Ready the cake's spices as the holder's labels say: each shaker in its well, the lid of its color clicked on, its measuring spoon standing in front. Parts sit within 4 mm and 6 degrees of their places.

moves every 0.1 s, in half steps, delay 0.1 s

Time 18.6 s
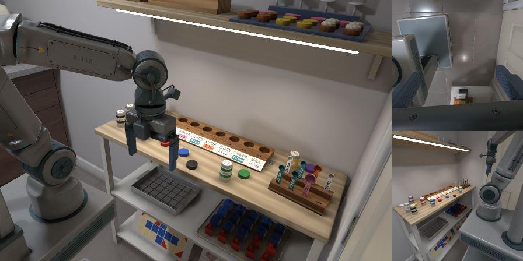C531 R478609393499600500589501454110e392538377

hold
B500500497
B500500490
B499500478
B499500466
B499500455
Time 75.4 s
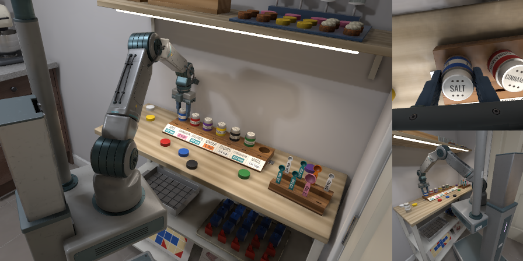C531 R490664562500600500582500442044e460564490

hold
hold
R500500500500500500512
hold
hold
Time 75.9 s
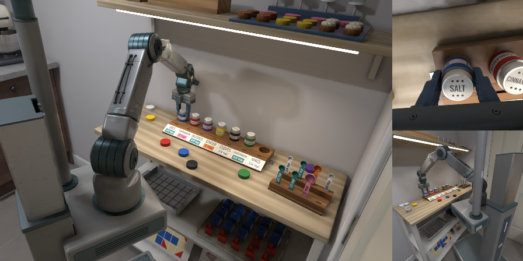C531 R490665562500600500582500442044e460565490

hold
R500494497
R499482499
R500466500
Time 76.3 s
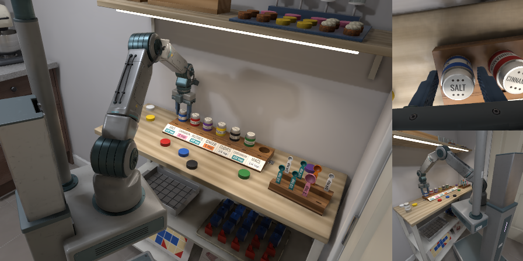C531 R490665561500600500582500442056e460565490

R500456500
R493448501500498500500
R475444503500494500500
R452446508500490500510
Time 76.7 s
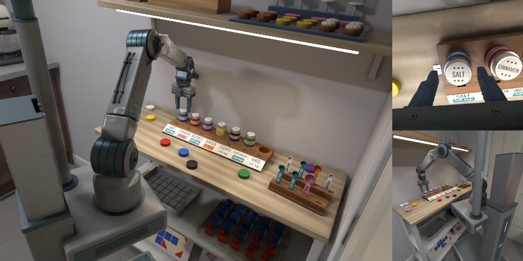C531 R489656562500600500582500443056e459562488

R429460511500484500500e463484488
R412478513500482500500e458490494
R398494516500478500500e456494498
R392504516500478500500
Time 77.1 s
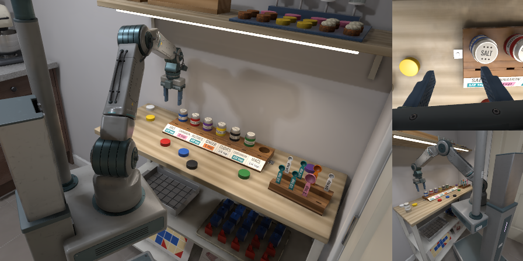C531 R475649564500600500588500452066e453558485

R392512516500478500500
R392516516500478500500
R392518516500478500500
R392516516499478501500
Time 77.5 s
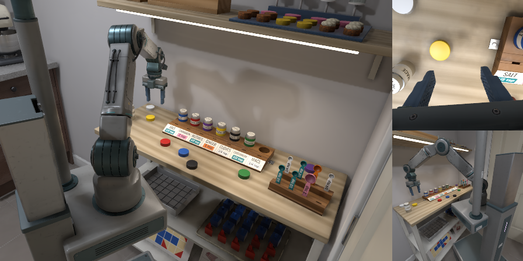C531 R453651567501600500594500467066e444558486

R392516516499478501500
R398516516500480500500
R408516515501482501500
R426510511501486501500
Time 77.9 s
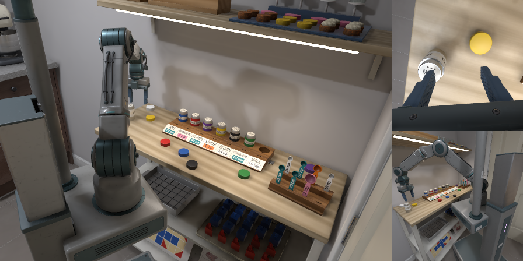C531 R432654570501600500598499481066e436562488

R453506507
R473504504
hold
R499500499500500500500
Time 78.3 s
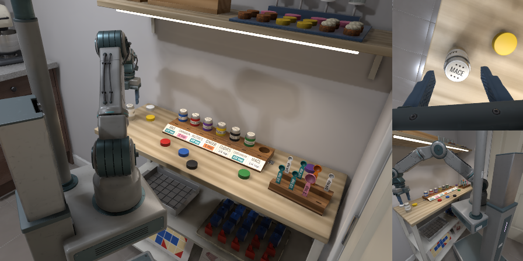C531 R423656571500600500599500485066e432565490

hold
hold
R500520500
R500540500
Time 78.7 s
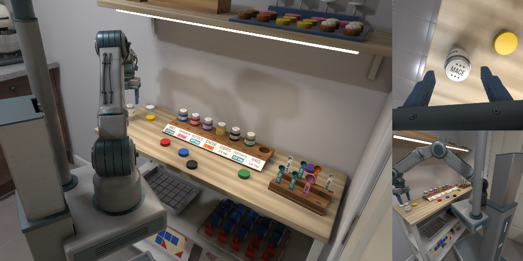C531 R423656571500600500599500485066e432565490

R501552499
R503546500
R501534499
R500522500
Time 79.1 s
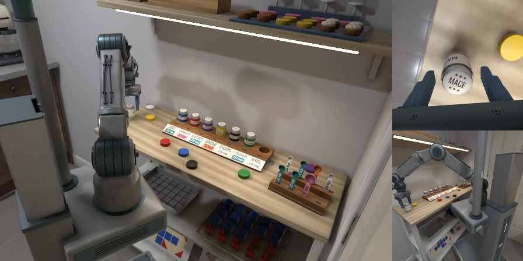C531 R423665571500600500599500485066e432567492

hold
hold
R500500500500500500460
R500500500500500500460
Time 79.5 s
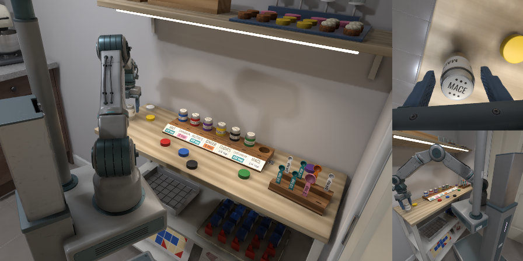C531 R423667571500600500599500485065e432569493

R500500500500500500460
R500500500500500500490
R500498500500500500490
R501488499500500500490
R501474499
R509454494
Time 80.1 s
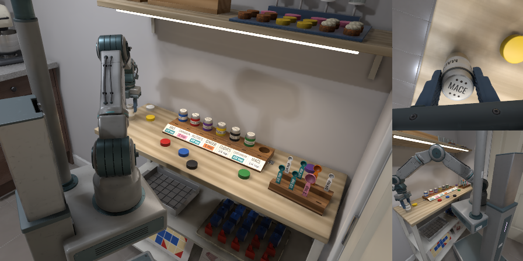C531 R423667571500600500599500485044e432568493

R517444489500502500500
R537444475500506500500
R557454461500510500500e519454459
R577470447500512500500e526452455
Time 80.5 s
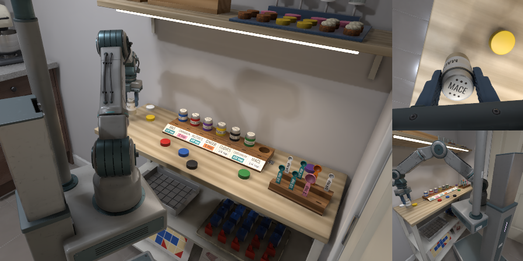C531 R426657569500600500599500484044e434563489

R588484439500514500500e532454455
R595494434500516500500e536458456
R598498434500518500500e536462459
R598500434500518500500e536468462
